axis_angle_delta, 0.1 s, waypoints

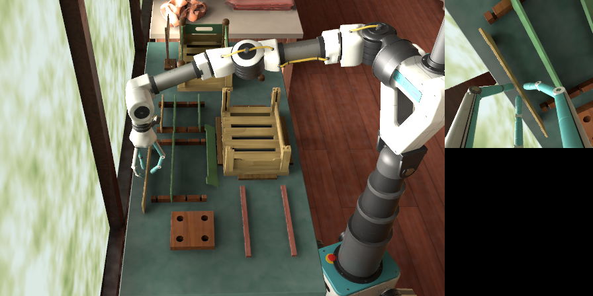R 737 -343 47, 2 0 -100, -17 98 -1, 26, tips 0 -19 199, 17 9 200, -17 9 199. Base. Camera 949 829 1328, -27 -65 -71, -93 36 2

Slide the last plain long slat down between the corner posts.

position: 0.0 0.0 -0.9; rotation: -0.79 -0.52 0.32 0.1; gripper: 2.5; thumb: 0.0 0.1 0.0; index: 0.0 0.0 0.0; middle: 0.0 0.0 0.0
base: 0.0 -0.1 0.0
